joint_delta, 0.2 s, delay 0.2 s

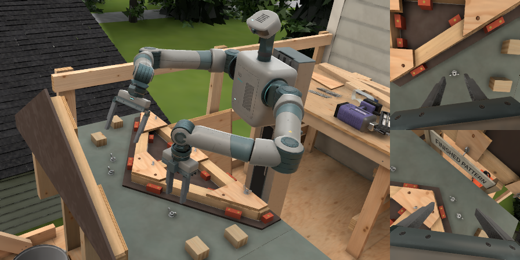R joints 92 12 -81 85 -107 82 28, 730 56 161, 38 17 -91, 67 -73 15, 128. L joints 90 58 -85 96 -91 93 -118, 625 405 86, 3 0 -100, -41 91 -1, 58. Torso joints 676. Base. Camera 1085 1395 977, -40 -77 -49, -91 41 9

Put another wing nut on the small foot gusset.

R505500503499505504498500 L489481465464498469472500 T494 B500500500
